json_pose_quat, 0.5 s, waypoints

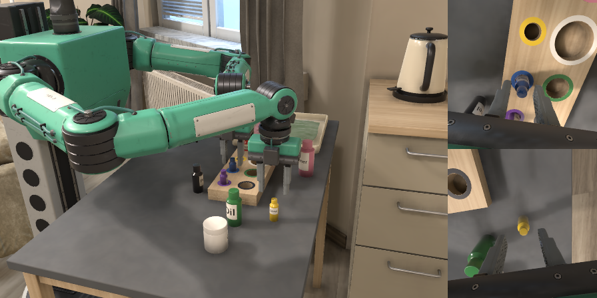R 706 -203 889, 0 -1 -100, 100 0 0, 46. L 559 -43 867, -1 0 -100, 100 0 -1, 33. Base. Camera 863 -1016 1355, -29 87 -41, 95 31 -4
{"right": {"position": [0.706, -0.203, 0.889], "rotation": [0.002, 0.706, 0.709, -0.002], "gripper": 0.046}, "left": {"position": [0.559, -0.043, 0.867], "rotation": [0.002, -0.706, -0.708, 0.002], "gripper": 0.033}, "base": [0.000, 0.000, 0.000]}

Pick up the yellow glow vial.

{"right": {"position": [0.706, -0.204, 0.888], "rotation": [0.004, 0.706, 0.708, 0.000]}, "left": {"position": [0.559, -0.043, 0.897], "rotation": [-0.002, -0.708, -0.707, 0.000]}}
